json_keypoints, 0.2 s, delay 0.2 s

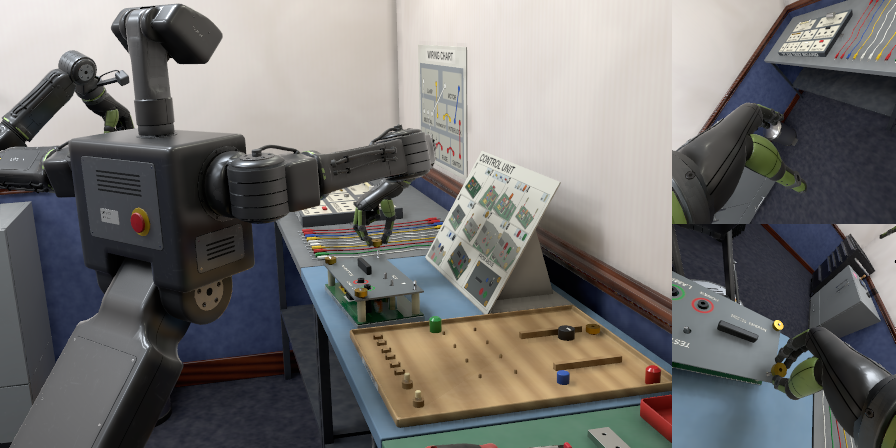R 538 -80 111, 2 -1 -100, -63 78 -2, 17, tips 15 29 124, 24 62 126, 6 61 125, -11 43 56, -22 42 51. L 300 502 321, -1 0 -100, -94 -35 1, 96, tips 15 12 123, 21 -106 124, 4 -106 125, -13 -107 122, -28 -104 102. Base. Camera -821 -1066 579, 75 61 -25, 62 -78 -5
{"right": {"points": [535.7, -78.7, 230.8, 550.1, -94.2, 111.2, 526.7, -65.1, 110.4], "thumb": [15.2, 29.0, 124.2], "index": [24.1, 61.8, 125.7], "middle": [5.9, 60.9, 125.0], "ring": [-10.6, 42.6, 56.0], "little": [-22.0, 41.7, 50.6]}, "left": {"points": [301.1, 502.2, 440.5, 246.0, 481.7, 320.9, 354.8, 521.8, 320.1], "thumb": [15.1, 12.0, 123.1], "index": [21.1, -105.7, 124.2], "middle": [4.0, -106.2, 125.3], "ring": [-12.5, -106.9, 121.5], "little": [-28.1, -104.4, 102.2]}, "base": [0.0, 0.0, 0.000]}

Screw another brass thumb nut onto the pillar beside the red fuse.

{"right": {"points": [535.9, -79.9, 225.8, 545.7, -89.7, 106.1, 531.6, -72.2, 105.6], "thumb": [17.0, 42.1, 120.3], "index": [22.2, 54.6, 123.7], "middle": [5.8, 56.9, 123.8], "ring": [-10.6, 42.5, 56.0], "little": [-21.5, 41.7, 50.6]}, "left": {"points": [300.6, 501.0, 441.1, 245.7, 480.6, 321.4, 354.5, 520.7, 320.8]}, "base": [0.1, 0.0, 0.000]}
